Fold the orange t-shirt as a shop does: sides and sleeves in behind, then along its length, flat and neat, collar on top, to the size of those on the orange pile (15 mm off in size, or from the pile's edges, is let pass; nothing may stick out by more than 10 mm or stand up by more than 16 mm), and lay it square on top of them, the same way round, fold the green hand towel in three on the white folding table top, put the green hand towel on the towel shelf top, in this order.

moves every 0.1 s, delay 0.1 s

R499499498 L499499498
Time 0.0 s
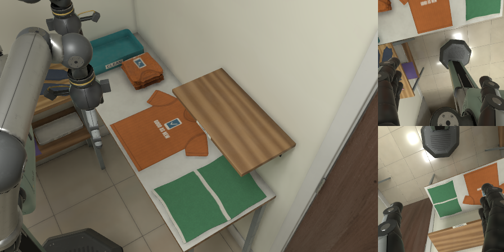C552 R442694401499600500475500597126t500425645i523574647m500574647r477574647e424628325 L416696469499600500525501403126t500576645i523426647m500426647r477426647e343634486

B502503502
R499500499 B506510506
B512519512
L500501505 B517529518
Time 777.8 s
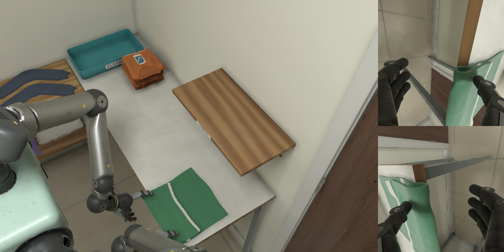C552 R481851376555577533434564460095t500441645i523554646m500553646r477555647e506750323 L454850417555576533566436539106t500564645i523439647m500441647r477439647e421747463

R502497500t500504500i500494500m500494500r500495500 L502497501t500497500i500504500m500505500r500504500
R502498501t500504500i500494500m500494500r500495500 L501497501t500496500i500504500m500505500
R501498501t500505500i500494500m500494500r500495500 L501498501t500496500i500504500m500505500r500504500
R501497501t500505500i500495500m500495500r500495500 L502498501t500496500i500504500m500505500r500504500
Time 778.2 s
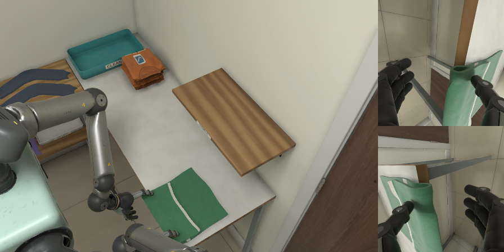C552 R482850376555577533434564460082t500445645i523545646m500545646r477549646e507750323 L456849418555576533566436539094t500560645i523444647m500448647r477443647e420746464

R501497501t500505500i500495500m500495500r500495500 L502497501t500496500i500504500m500505500r500504500
R501497501t500505500i500495500m500495500r500495500 L501497501t500496500i500504500m500505500r500504500
R501497501t500506500i500495500m500495500r500495500 L501497501t500496500i500504500m500505500r500504500
R501497501t500505500i500495500m500495500r500495500 L502497500t500496500i500504500m500505500r500504500
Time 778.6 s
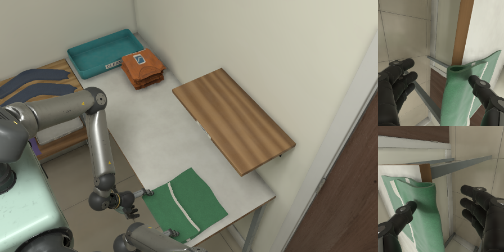C552 R483849377555577533434564460071t500450645i523540646m500539646r477543646e507749322 L457848418556576533566435539085t500556645i523449647m500454647r477448647e420745465

R501497501t500505500i500495500m500495500r500495500 L502497500t500496500i500504500m500505500r500504500
R501497500t500504500i500495500m500495500r500495500 L501498501t500496500i500504500m500505500r500504500
R502497500t500505500i500495500m500495500r500495500 L501498501t500495500i500504500m500505500r500504500
R502497501t500505500i500495500m500495500r500495500 L501497501t500495500i500505500m500505500r500504500
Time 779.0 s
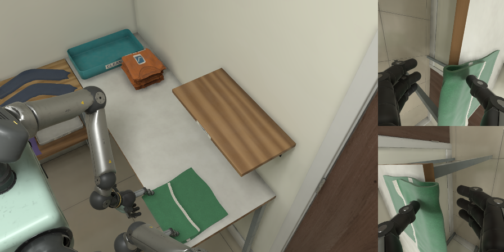C552 R484848377555577533434564460060t500456645i523534646m500533646r477537646e507749321 L458848419556576533565435539075t500552645i523454647m500459647r477452647e419745466

R501498501t500505500i500495500m500495500r500495500 L501497500t500495500i500505500m500505500r500504500
R501498501t500505500i500495500m500495500r500495500 L501497500t500496500i500505500m500505500r500504500
R502497501t500505500i500495500m500495500r500495500 L501498501t500496500i500505500m500505500r500505500
R502497501t500505500i500495500m500495500r500495500 L502497501t500496500i500505500m500505500r500505500
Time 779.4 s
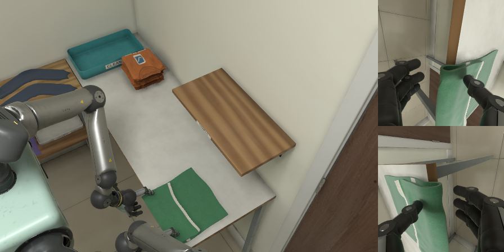C552 R484847378555577533434564460051t500460645i523529646m500528646r477532647e508748321 L458847419556576533566435539065t500547645i523459647m500464647r477456647e419745466

R501497501t500505500i500495500m500496500r500495500 L502497501t500496500i500505500m500505500r500505500
R501497501t500505500i500495500m500496500r500495500 L501498501t500496500i500505500m500505500r500505500
R501497501t500505500i500496500m500496500r500495500 L501497501t500495500i500505500m500505500r500505500
R501497501t500505500i500496500m500496500r500495500 L501497501t500495500i500505500m500505500r500505500
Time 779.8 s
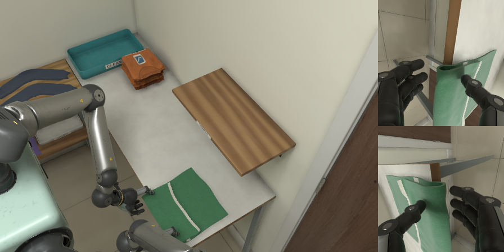C552 R486846378555577533434564460039t500466645i523522646m500523646r477525647e508748320 L459846420556576533566435539054t500543645i523465647m500471647r477463647e418744467

R501497501t500505500i500496500m500496500r500495500 L501497501t500495500i500505500m500505500r500505500
R501497501t500506500i500496500m500496500r500495500 L502497500t500495500i500505500m500505500r500505500
R502497501t500506500i500496500m500496500r500495500 L502497500t500495500i500506500m500505500r500506500
R502497501t500506500i500496500m500496500r500495500 L501498501t500495500i500506500m500505500r500506500
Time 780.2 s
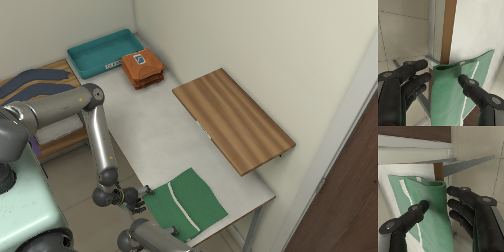C552 R486845379555577533434564460028t500472645i523518646m500518646r477520647e508747320 L460845420556576533565435539043t500537645i523471647m500477647r477469647e418744468

R501497501t500506500i500495500m500496500r500495500 L501497501t500495500i500506500m500505500r500506500
R501497500t500506500i500495500m500496500r500495500 L501497501t500494500i500506500m500505500r500506500
Rt500506500i500495500m500496500r500495500 L501497501t500494500i500506500m500505500r500506500
Rt500506500i500495500m500495500r500495500 L502497501t500494500i500506500m500505500r500506500
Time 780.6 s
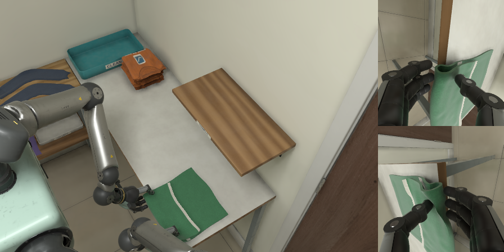C552 R487845379555577533434564460019t500478645i523513647m500514646r477515647e509747319 L461844421556576533566435539033t500532645i523477647m500482647r477475647e417743468

Rt500506500i500495500m500495500r500495500 L502497501t500494500i500506500m500505500r500506500
Rt500506500i500495500m500495500r500495500 Lt500494500i500506500m500505500r500506500
Rt500506500i500495500m500495500r500495500 L500499500t500494500i500506500m500506500r500506500
Rt500507500i500495500m500494500r500494500 L500499500t500494500i500506500m500506500r500506500
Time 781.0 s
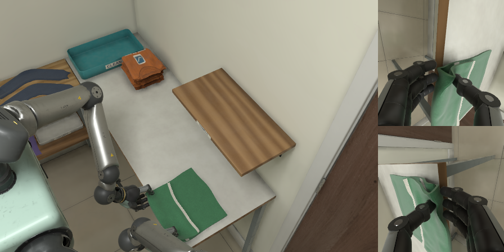C552 R487844379555577533434564460009t500483646i523507647m500510647r477508647e509747319 L462843421556576533565435539020t500525645i523485647m500487647r477483647e416743469

Rt500507499i500495500m500493499r500494500 Lt500494499i500506499m500506499r500506499
Rt500503499i500495500m500492499r500494500 Lt500493499i500506499m500508499r500506499
Rt500508497i500497499m500494498r500496498 Li500506500m500506499r500506500
Rt500513495i500495498m500491496r500494497 Lt500494499m500503498r500505500
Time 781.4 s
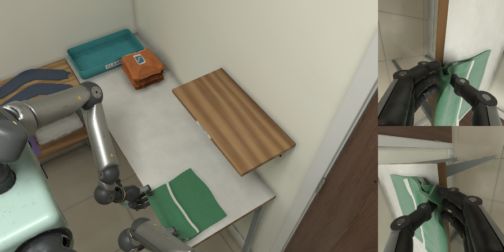C552 R487844379555577533434564460006t500485647i523503647m500508649r477505648e509747319 L462843421556576533566435539015t500521645i523491646m500489648r477489647e416743469

Rt500518492i500494496m500489495r500492496 Lt500494500i500505500r500505500
Rt500518492i500494497 Lt500494500i500506500r500506500
Lt500494500r500506500
Rt500516493 Lt500498499m500502499r500507499
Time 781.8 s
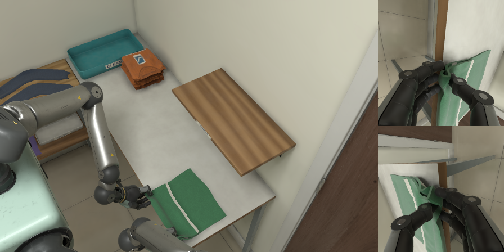C552 R487844379555577533434564460004t500487645i523499645m500509648r477501646e509747319 L462843421556576533565435539011t500517646i523497647m500489647r477494648e416743469

Lt500492497i500504498m500506498r500504498
Lt500487495i500506497m500509497r500506496
Lt500483493i500507496m500511496r500508496
hold
hold
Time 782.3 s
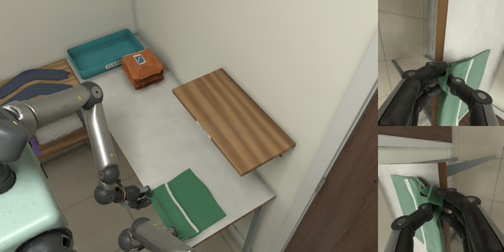C552 R487844379555577533434564460004t500487645i523499645m500509648r477501646e509747319 L462843421556576533566435539006t500513645i523503645m500489647r477497647e417743469

hold
L500499500
R500497500500500501500 L500496500500500501500
R500493500499500502500 L500493500499500502500
R500490500 L499492499499499502500
R500489500499500502500 L499489500499499502500
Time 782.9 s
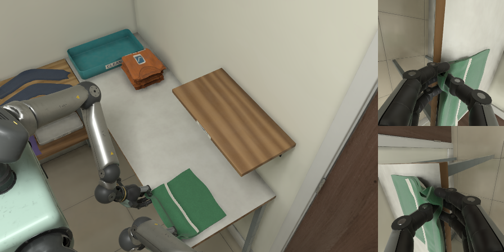C552 R487843380554578533433563460003t500488645i523498645m500509649r477501646e509747317 L462842421555577532567437539006t500512645i523505644m500489647r477498646e414744470

R500487500499500502500 L499488499498500502500
R501486500498500502500 L500487500498500503500t500488495
R501485501498500503500 L501486501499500503500
R502484501498500503500 L501485502499500503500
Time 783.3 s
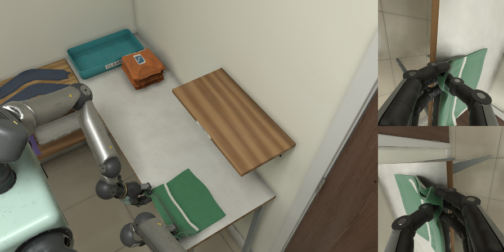C552 R488839380552580531432560459003t500488645i523498645m500509649r477501646e508751309 L462838421552580531568440541006t500512644i523505644m500489648r477498646e404750473

R503484501498500503500e495508496 L501485501498500504500
R503485501498500503500e501498506 L501485501497500505500
R503485502498500503500e507486515 L503485501497499504500e512506491
R504486502497501503500e511477518 L505486501498499503500e540472504
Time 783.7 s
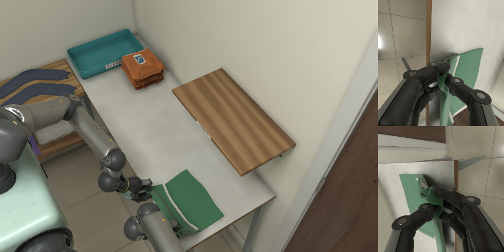C552 R489831380546584529428555457003t500488645i523498645m500509649r477501646e506755307 L463830422547584527572446543006t500512644i523505644m500489648r477498646e394761469

R504487502497501504500e512475515 L506486503499499503500e544456510
R504488501497500504500e510477509 L505487504498500504500e529462508
R504488502497500504500e509479506 L503488503498500505500e517473506
R504488502497500504500e507481504 L503488503498500505500e511480504
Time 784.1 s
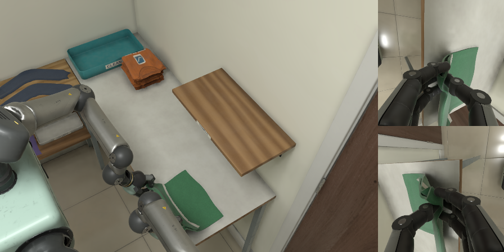C552 R491826382541587526425549455003t500489645i523498645m500509649r477501646e511745313 L466825423542587525575451545006t500512644i523505644m500489648r477498647e408747472

R504490502497500504500e506483502 L504490503497500504500e506483503
R504492503498501503500e505485501 L504492502497500504500e505485504
R503494502499501502500e503489501 L503494502e504489502
hold
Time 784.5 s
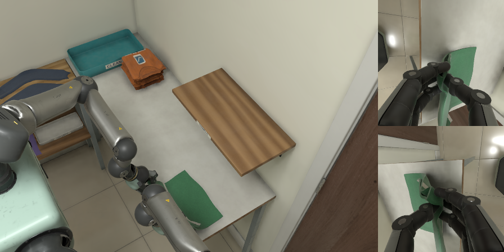C552 R493822383537590522423543453003t500489645i523498645m500509649r477501646e513737315 L467821425536591522578458546005t500511644i523505644m500488648r477497647e412739473

hold
hold
hold
hold
R501499501e502497500 L501499501
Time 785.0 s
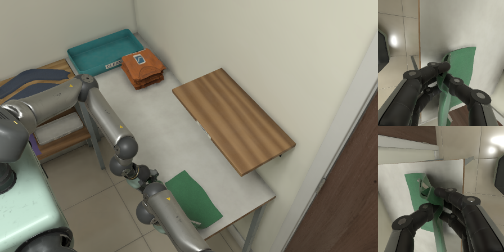C552 R493822383536591522422542453003t500489645i523498645m500509649r477501646e514736315 L468821425536591521578458546005t500511644i523505644m500488648r477497647e413738474

R504499503500500501500e502492501 L503499503e501493502
R505499504499500501500e503490501 L504499504500499501500e505489503
R507499505e503490502 L505499504499500501500e503489502
R507499505500500501500e502490502 L506499504499500501500e501490503
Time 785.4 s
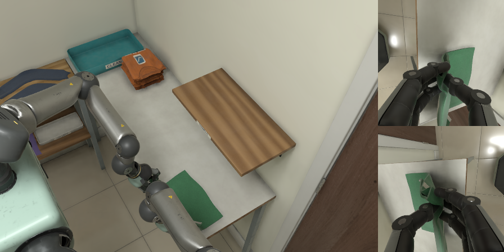C552 R495822385535591521422541453003t500489645i523498645m500509649r477501646e515733316 L469821426535591521578459547005t500511644i523505644m500488648r477497647e414736474

R507499506e502490501 L506499505e502491502
R508499506499500501500e502490502 L507498506499500501500e502490502
R509499506499500501500e502491503 L507499506e501491502
R509499507499500502500 L507499507499500501500
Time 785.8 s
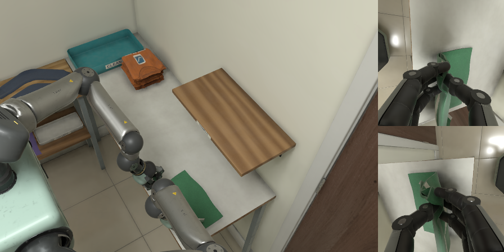C552 R499822387533592520421539452003t500489645i523498645m500510649r477501646e516729317 L473821429534592520579461547005t500511644i523505644m500488648r477497647e414731475

R509499507499500502500 L507500506499500502500
R510499508499500502500 L508500507499500502500
R509501507499500502500 L508501507499500502500
R509502506499500502500 L508501507498500502500
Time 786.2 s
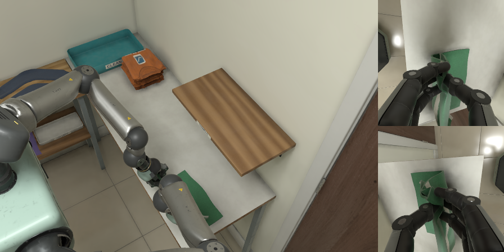C552 R504822391531593519420536452003t500489645i523498645m500510649r477501646e516727318 L476821432531593519580464548005t500511644i523505644m500488648r477497647e415729475

R509502506499500502500 L508501506498500502500
R508502506499500502500 L507502506499500502500
R507502506499500502500 L506503505499500502500
R507503505499500502500 L506503505499500502500
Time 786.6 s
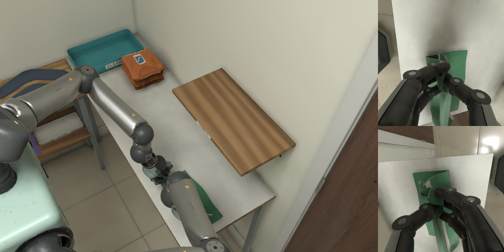C552 R507824394527595517419532451003t500489645i523498645m500510649r477501646e516727318 L480822435528595517581468548005t500511644i523505644m500488648r477497647e415729475

R507504504499500502500 L505503504499500502500
R505503503499500502500 L504503504499500502500
R503502502 L503503503
R502501501
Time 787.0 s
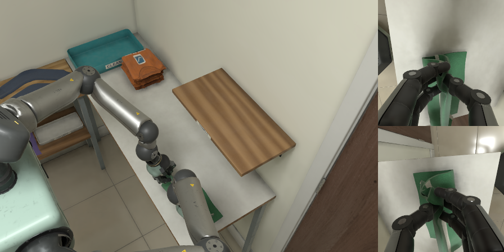C552 R510825396524596516418529450003t500489645i523498645m500510649r477501646e515728320 L483824436525596515582471549005t500511644i523505644m500488648r477497647e416730475

R500500500499500500500 L500500500
hold
hold
hold
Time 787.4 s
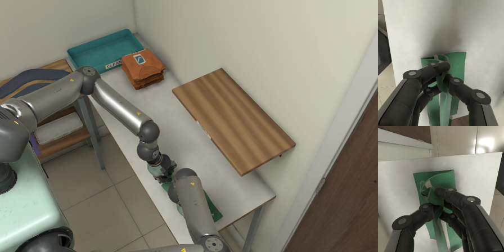C552 R511826396524596515418528450003t500489645i523498645m500510649r477501646e515728321 L483825437525596515582471549005t500511644i523505644m500488648r477497647e416730474

R497497497 L497497498
R495494496501501499500 L494494497
R493492495 L493492496500500499500
R492491494501500498500 L492491495501499498500
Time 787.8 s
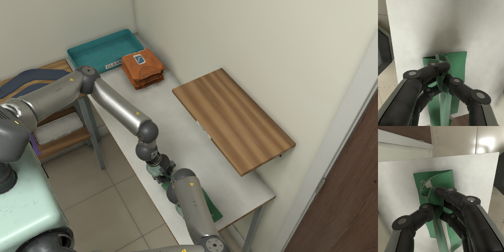C552 R509824395525596515418529451003t500489645i523498645m500510649r477501646e515728320 L482823436525596515582471549005t500511644i523505644m500488648r477497647e416729475

R491493493 L491492494
R490495493501500499500 L490495493501500499500
R490497492501500499500 L490497493501500499500
R489499491 L489499492
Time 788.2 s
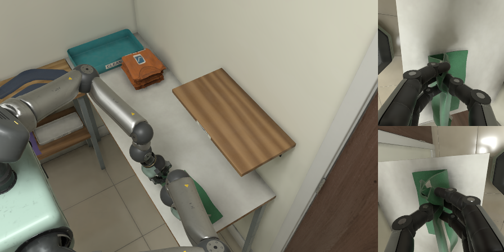C552 R506822393527595517419532451003t500489645i523498645m500510649r477501646e516727319 L478821434527595517581468549005t500511644i523505644m500488648r477497647e415729476

R488500492500500499500 L488499492500500499500
R488500493e500499502 L488499493
R488499493e500496502 L489500493501500500500e504496500
R490499493e501494503 L490500493e505493499
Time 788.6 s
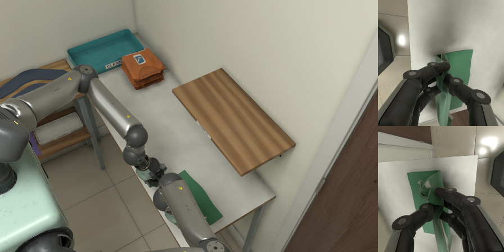C552 R501822390528595517419533451003t500489645i523498645m500510649r477501646e516727318 L474820431528594517581467549005t500511644i523505643m500488648r477497647e414729476

R491500493500500499500e501494504 L492499494e504493500
R492500495e500494504 L492500494500500499500e503494500
R495500497e500497503
Re501499500 L498499499
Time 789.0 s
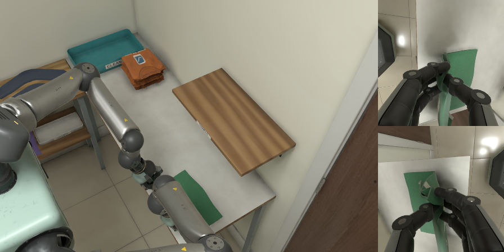C552 R497822388529594517420534451003t500489645i523498645m500510649r477501646e516725320 L470821428529594517581466548005t500511644i523505643m500488648r477497647e416726475

hold
R499499499
hold
Ri500503500
hold
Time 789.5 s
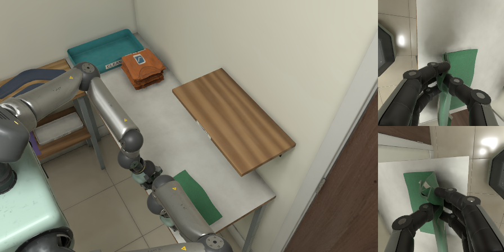C552 R497822387529594517420533451003t500489645i523499645m500510649r477501646e516724320 L470821428529594517581466548005t500511644i523505643m500488648r477497647e416726476

Ri500503500
Ri500503500
Ri500503500
Ri500503500
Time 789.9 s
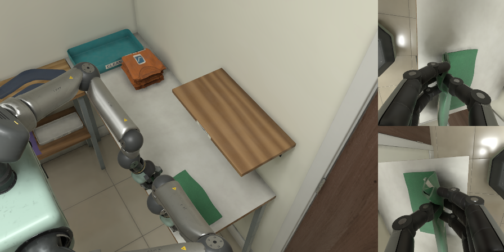C552 R497822387529594517420533451003t500489645i523503645m500510649r477501646e516724320 L470821428529594517581466548005t500511644i523505643m500488648r477497647e416726476

Ri500503500
Ri500503500
Ri500503500
Ri500503500
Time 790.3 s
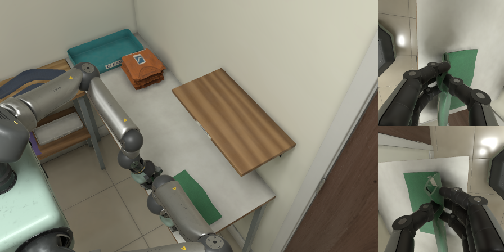C552 R497822387529594517420533451003t500490645i523507645m500510649r477501646e516724320 L470821428529594517581466548005t500511644i523505643m500488648r477497647e416726476

Ri500504500
Ri500504500
Ri500505501
Ri500505501
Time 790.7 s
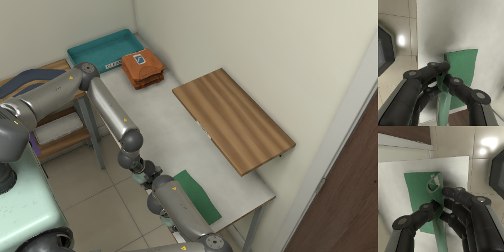C552 R497822387529594517420533451003t500490645i523510645m500510649r477501646e516724320 L470821428529594517581466548005t500511644i523505643m500488648r477497647e416726476

Ri500505501
R500498498i500505501
Ri500505500
Ri500505500
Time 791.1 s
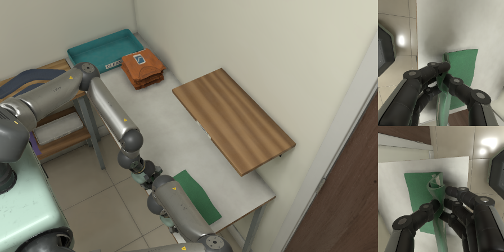C552 R497822387529594517419533451003t500490645i523517647m500510649r477501646e516724320 L470821428529594517581466548005t500511644i523505643m500488648r477497647e416726476

Ri500505500
Ri500506501
Ri500506501
R500501500i500506500 L500500500
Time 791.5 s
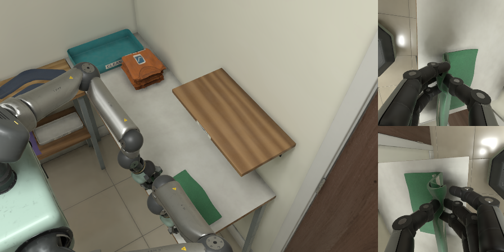C552 R497822387529594517420533451003t500490645i523523647m500510649r477501646e516724320 L470821428529594517581466548005t500511644i523505643m500488648r477497647e416726476

R501502501i500505500 L501502501500500501500
R503504501500500501500i500505500 L502504502
R504504502i500506500 L504505503499500501500
R505504502500501501500i500506500 L505504503
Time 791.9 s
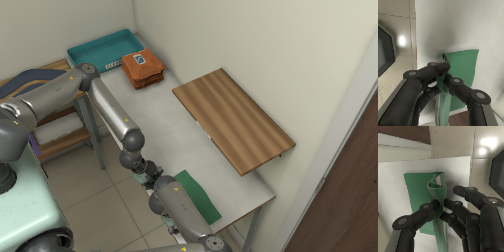C552 R498823388528595517419533451003t500490645i523529647m500510649r477501646e516725319 L471822429528595517581467548005t500511644i523505643m500488648r477497647e416727475

R505504503i500506500 L505503504
R506504504499500501500i500506500 L505504504500500501500
R506504504i500506500 L506504505
R507504505500500501500i500505499 L507504506499500501500
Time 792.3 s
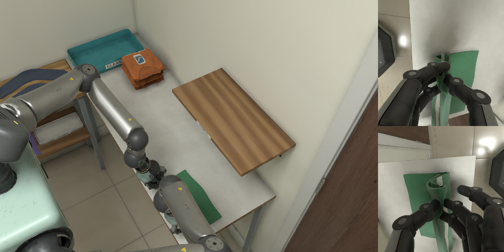C552 R501825390526595516419531451002t500490645i523536647m500510649r477501646e516726320 L474825431527595516582469548005t500511644i523505643m500488648r477497647e416728475

R508504505500500501500 L507504506
R508503505499500501500 L507504506499500501500
R508503505499500502500 L507504506499500502500
R508504506499500502500i500501500 L508504506499499502500
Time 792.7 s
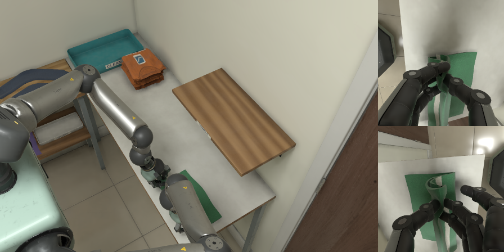C552 R504827392525596515418529451002t500490645i523540646m500510649r477501646e516726320 L477826433525596515582471549005t500511644i523505643m500488648r477497647e416728475

R508504505499500502500 L508504505499500502500
R508504505499500502500 L507504505499500502500
R508504505499501502500 L507503505499500502500
R507504505 L507503505499500501500
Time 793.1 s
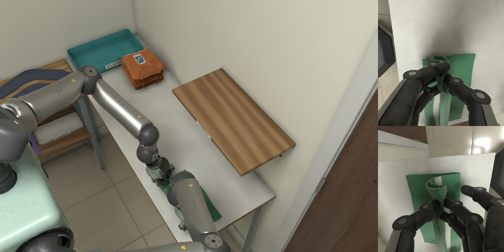C552 R508830395521597513417525450002t500490645i523541646m500510649r477501646e515727322 L481829436522597513583475550005t500511644i523505643m500488648r477497647e417729474

R507503505499500501500 L507504506499500501500
R507503504499500501500 L506504505499500501500
R507504503499500501500 L506504504499500501500
R506504503499500501500 L506503504499500501500
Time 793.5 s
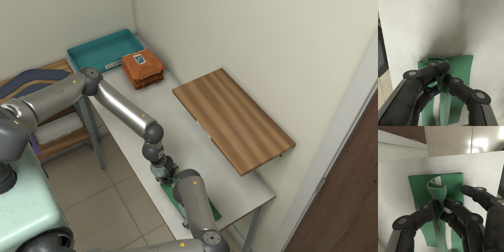C552 R512832397519597512417523450002t500490645i523541646m500510649r477501646e514728324 L485831438520597512584477550005t500511644i523505643m500488648r477497647e418729473

R505503503 L505503504499499502500
R504502502500500501500 L504503503
R504502501500500501500 L503502502
R502501501500500501500 L501501501500500500500
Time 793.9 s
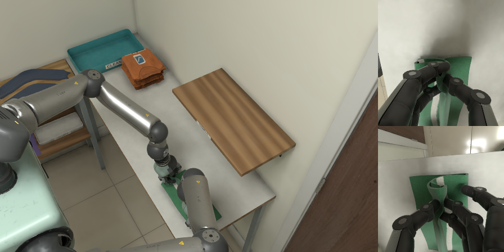C552 R514834398518598511416521449002t500490645i523541646m500510649r477501646e514729326 L487833440518598511584479551005t500511644i523505643m500488648r477497647e420730471

R500500500
L499499500
hold
hold
R501500500 L501500501500500501500
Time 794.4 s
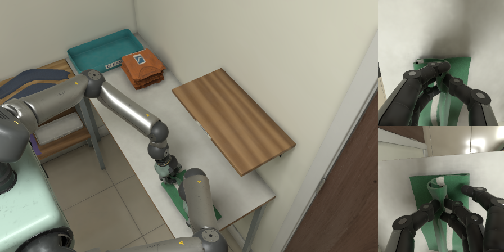C552 R514834399517598511416520449002t500490645i523541646m500510649r477501646e514729326 L487833440518598511584479550005t500511644i523505643m500488648r477497647e420730471

R502502501499500501500 L502502502499500501500
R504504502499500502500 L503503503499500502500
R505504503499501502500 L504504504499500502500
R505504503498501502500 L506505504498500502500
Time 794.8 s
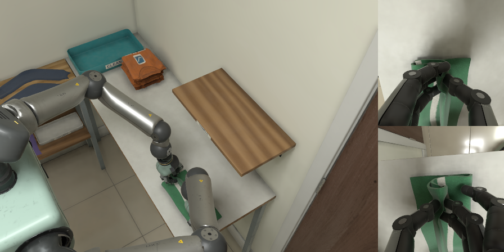C552 R516835400515598510416518449002t500490645i523541646m500510649r477501646e513729327 L489834441515598510584482550005t500511644i523505643m500488648r477497647e421731470

R505504503498500503500 L505505504498500502500
R505504503499500503500 L505504504498500503500
R505504503499500503500 L505504504498500503500
R505504503498500502500 L505503503499500503500
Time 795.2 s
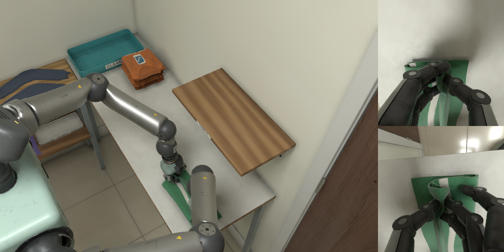C552 R518838402511599507415513449002t500490645i523541646m500510649r477501646e512730330 L492837443511599506585487551005t500510644i523505643m500488648r477497647e424732468

R504503502498500502500 L504503502499500502500
R502501501 L502502502
hold
hold
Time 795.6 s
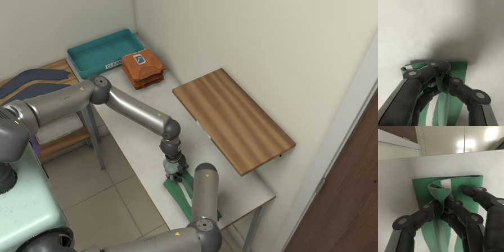C552 R520839403508600505415510449002t500490645i523541646m500510649r477501646e510731334 L494838444509599505586490551005t500510644i523505643m500488648r477497647e426732466

R501499499t500501499i500489502m500497497r500507500 L500499500500499501500
R503500500t500489500i500476500m500508497r500518500 L502500501t500495497i500495501m500507496r500501498
R504500501500500501500t500484500i500482499m500512496r500521499 L503500502t500507500i500484503m500496498r500488500
R503500502t500480500i500493499m500516497r500523500 L503500502t500517501i500472503m500487498r500478500
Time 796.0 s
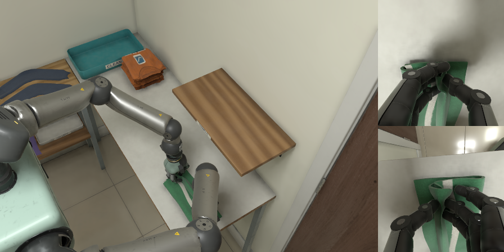C552 R521839403508600505415510449011t500486644i523526647m500514647r477511646e510731334 L494838444508600505585491551006t500511643i523503644m500487648r477496647e427732465

R503499503t500484500i500504500m500513500r500515501 L503499502t500519502i500477502m500485499r500480500
R503499503t500492500i500506500r500507501 L504499502499501501500t500517501i500483501m500487500r500484500
R504499503500500500500t500498500m500503501 L505499503t500508500i500489500m500494500r500492500
R505499503 L505499503500500500500t500503500
